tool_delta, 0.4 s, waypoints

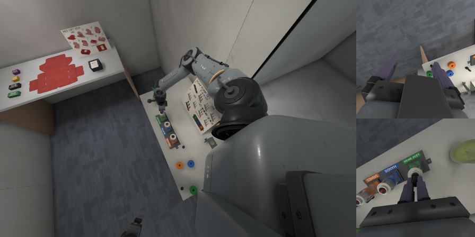R -140 893 474, -10 100 -2, -19 1 98, 13. L -193 758 -264, 0 100 0, 18 0 98, 94. Base. Head -80 66. Camera 1072, 0 91 41, 100 0 0

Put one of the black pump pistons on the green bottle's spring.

R502500508500493500497 L500500500 E501500
